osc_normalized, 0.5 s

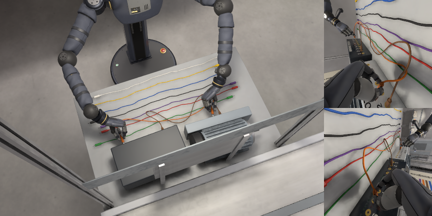R 732 -310 67, 73 -2 -68, -10 98 -14, 1, tips 12 35 124, 16 58 126, 6 44 67, -10 42 60, -21 41 54. L 743 187 66, 73 2 -68, 10 99 14, 1, tips 13 -35 125, 16 -58 125, 7 -44 67, -10 -41 59, -21 -40 54. Base. Camera 1278 -254 1688, -36 11 -93, 33 94 -2

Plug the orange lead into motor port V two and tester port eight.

[0.025, 0.003, -0.026, 0.000, 0.000, -0.021, 1.00, 0.000, 0.000, 0.000, 0.000, 0.000, 0.000, 0.000, 0.000, 0.000, 0.000, 0.000, 0.000, 0.000, 0.000, 0.000, 0.028, 0.000, -0.016, 0.001, 0.029, 0.096, 1.00, 0.000, 0.000, 0.000, 0.000, 0.000, 0.000, 0.000, 0.000, 0.000, 0.000, 0.000, 0.000, 0.000, 0.000, 0.000, 0.000, 0.000, 0.000]
